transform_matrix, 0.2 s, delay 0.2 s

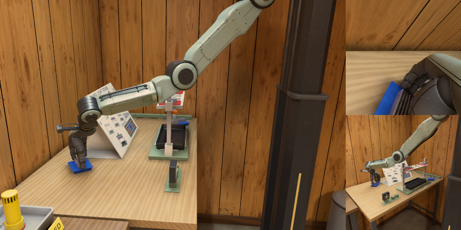R 728 178 37, 0 0 -100, 64 -77 0, 73, tips 20 10 149, 27 102 150, 5 102 150, -17 103 146. Base. Camera 257 1085 489, 11 -96 -27, -99 -12 1
matrix: 0.767 0.641 0.004 0.728 0.641 -0.767 0.000 0.178 0.003 0.003 -1.000 0.037; gripper: 0.073; thumb: 0.020 0.010 0.149; index: 0.027 0.102 0.150; middle: 0.005 0.102 0.150; ring: -0.017 0.103 0.146
base: 0.000 0.000 0.000

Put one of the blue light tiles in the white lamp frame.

matrix: 0.767 0.641 0.005 0.728 0.641 -0.767 0.001 0.178 0.004 0.003 -1.000 0.037; gripper: 0.055; thumb: 0.020 0.021 0.149; index: 0.027 0.092 0.150; middle: 0.005 0.092 0.150; ring: -0.017 0.093 0.146
